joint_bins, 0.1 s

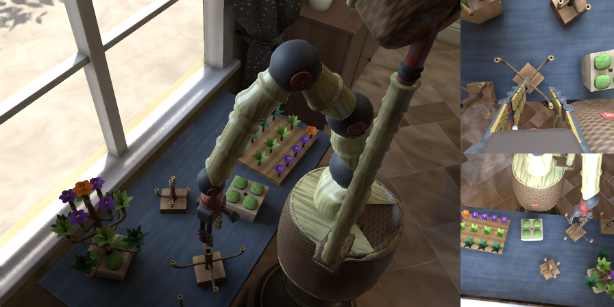R joints -43 16 19 124 -1 21 41, 332 281 210, 0 -1 -100, 6 -100 1, 56. Torso joints 254. Base. Camera -83 839 1390, 36 -56 -75, -82 -56 3

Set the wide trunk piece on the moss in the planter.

125 131 129 125 128 127 131 108 128 128 128 128
